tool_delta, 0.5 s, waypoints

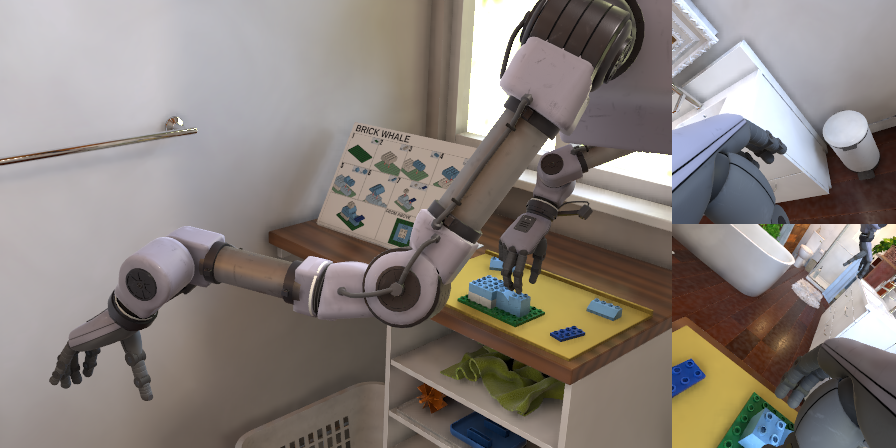R 393 673 1540, 0 100 1, -73 1 -68, 45, tips 14 17 124, 23 77 125, 5 77 125, -11 41 64, -27 38 58. L -311 605 1018, 0 100 0, 89 0 -46, 96, tips 15 12 123, 26 -105 124, 5 -106 125, -16 -106 122, -40 -102 103. Base. Camera 758, 0 34 94, 100 -1 0

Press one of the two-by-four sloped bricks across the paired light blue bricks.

R536455490499500441531t500484500i502516500m500515500r500500502l500500502 L500500500 B500500500
